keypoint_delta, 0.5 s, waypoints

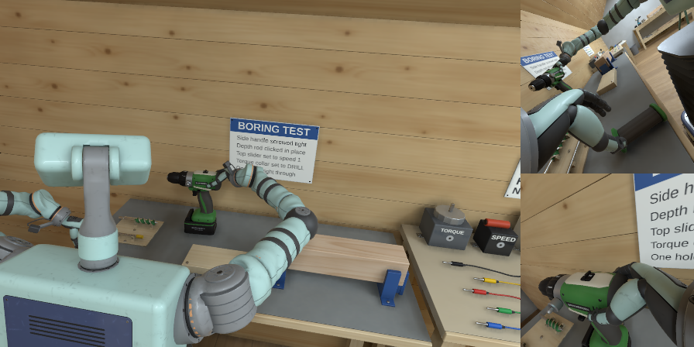R -152 559 1071, -85 53 5, 5 -1 100, 53, tips 14 9 104, 18 74 105, 4 74 105. L -505 695 846, 30 94 -16, -94 26 -20, 50, tips 13 -8 104, 18 -71 106, 3 -71 105. Base. Camera 776, 2 43 90, 100 -5 0

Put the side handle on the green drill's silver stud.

R503503500500499513498500483t498536490i499474496m501484497 L509525496502498499494502496t500495500i500503500m500502500 B500500500
